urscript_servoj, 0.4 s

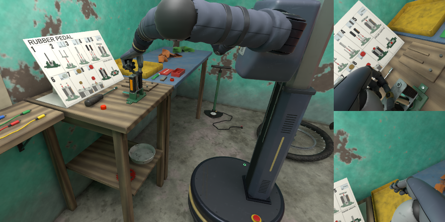R joints 27 52 0 139 35 -90 103, 511 -286 1090, 65 50 -57, 64 -76 7, 96, tips 15 -12 123, 21 106 124, 4 106 125, -13 107 122, -28 104 102. L joints 99 37 -105 103 69 -51 45, 571 74 916, -1 1 -100, -86 51 1, 3, tips 18 -33 106, 18 -59 108, 7 -44 64, -10 -41 57, -21 -40 52. Torso joints 632. Base. Camera 271 870 1190, 16 -86 -48, -98 -20 3
servoj([0.4749, 0.9163, -0.0058, 2.4340, 0.6176, -1.5651, 1.7970]) # right
rq_move(0) # right
set_thumb([0.015, -0.012, 0.123]) # right
set_index([0.021, 0.106, 0.124]) # right
set_middle([0.004, 0.106, 0.125]) # right
set_ring([-0.013, 0.107, 0.122]) # right
set_little([-0.028, 0.104, 0.102]) # right
servoj([1.7196, 0.6388, -1.8241, 1.7975, 1.2023, -0.8934, 0.7933]) # left
rq_move(247) # left
set_thumb([0.018, -0.033, 0.106]) # left
set_index([0.018, -0.059, 0.108]) # left
set_middle([0.007, -0.044, 0.064]) # left
set_ring([-0.010, -0.041, 0.057]) # left
set_little([-0.021, -0.040, 0.052]) # left
set_torso([0.632])
set_base([0.000, 0.000, 0.0000])

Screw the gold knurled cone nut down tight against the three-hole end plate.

servoj([0.4816, 0.9167, -0.0082, 2.4325, 0.6201, -1.5691, 1.7972]) # right
servoj([1.6398, 0.6529, -1.7288, 1.6063, 1.7543, -0.8190, -0.2207]) # left
rq_move(255) # left
set_thumb([0.018, -0.039, 0.104]) # left
set_index([0.019, -0.053, 0.105]) # left
set_middle([0.007, -0.045, 0.062]) # left
set_ring([-0.010, -0.043, 0.056]) # left
set_torso([0.630])
